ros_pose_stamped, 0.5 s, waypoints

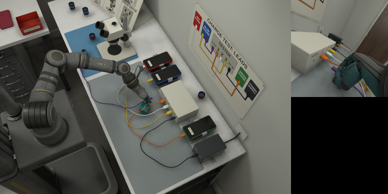R 537 25 51, 36 -20 -91, -1 -98 21, 0, tips 16 29 90, 16 45 92, 6 38 53. Base. Camera 219 -595 1300, 22 45 -87, 90 -43 0
pose: {position: {x: 0.5372, y: 0.0249, z: 0.0512}, orientation: {x: 0.978, y: 0.013, z: 0.180, w: 0.103}}
gripper: {position: 0.0000}
thumb: {thumb_x: 0.0156, thumb_y: 0.0289, thumb_z: 0.0902}
index: {index_x: 0.0156, index_y: 0.0450, index_z: 0.0920}
middle: {middle_x: 0.0057, middle_y: 0.0378, middle_z: 0.0526}
base: {forward: 0.0000, left: 0.0000, turn_left: 0.000}

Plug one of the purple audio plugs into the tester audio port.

pose: {position: {x: 0.5702, y: 0.0270, z: 0.0400}, orientation: {x: 0.987, y: 0.011, z: 0.123, w: 0.103}}
thumb: {thumb_x: 0.0165, thumb_y: 0.0394, thumb_z: 0.0857}
index: {index_x: 0.0176, index_y: 0.0355, index_z: 0.0865}
middle: {middle_x: 0.0057, middle_y: 0.0379, middle_z: 0.0529}
base: {forward: 0.0000, left: -0.0002, turn_left: 0.000}
